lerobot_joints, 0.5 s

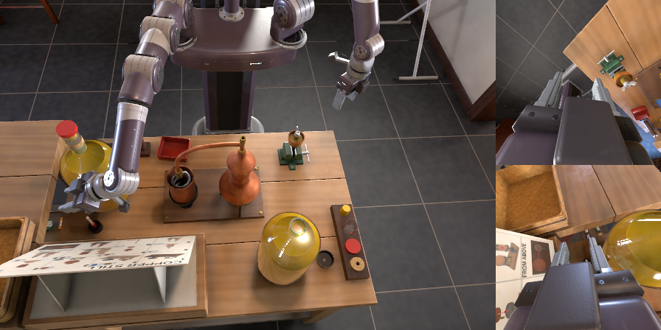R joints 12 81 -7 42 124 -71 -71, 606 -480 931, -10 -78 -62, -99 12 0, 41. L joints 35 0 38 112 1 30 -1, 297 355 946, 0 -1 -100, 58 -82 0, 60. Torso joints 700. Base. Camera 1039 -84 1813, -50 9 -86, 9 99 6
{"right_j1.pos": 11.7, "right_j2.pos": 81.1, "right_j3.pos": -7.3, "right_j4.pos": 42.4, "right_j5.pos": 123.7, "right_j6.pos": -70.6, "right_j7.pos": -71.3, "right_grip.pos": 44, "left_j1.pos": 35.4, "left_j2.pos": -0.3, "left_j3.pos": 37.8, "left_j4.pos": 112.5, "left_j5.pos": 0.6, "left_j6.pos": 30.3, "left_j7.pos": -0.8, "left_grip.pos": 64, "t1.pos": 699.7, "forward.pos": 0.0, "left.pos": 0.0, "turn_left.pos": 0.0}

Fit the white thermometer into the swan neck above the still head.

{"right_j1.pos": 11.7, "right_j2.pos": 79.8, "right_j3.pos": -6.7, "right_j4.pos": 42.8, "right_j5.pos": 123.7, "right_j6.pos": -70.8, "right_j7.pos": -71.6, "right_grip.pos": 44, "left_j1.pos": 35.5, "left_j2.pos": -0.7, "left_j3.pos": 36.6, "left_j4.pos": 113.1, "left_j5.pos": 0.6, "left_j6.pos": 31.3, "left_j7.pos": -0.8, "left_grip.pos": 64, "t1.pos": 651.5, "forward.pos": 0.0, "left.pos": 0.0, "turn_left.pos": 0.0}
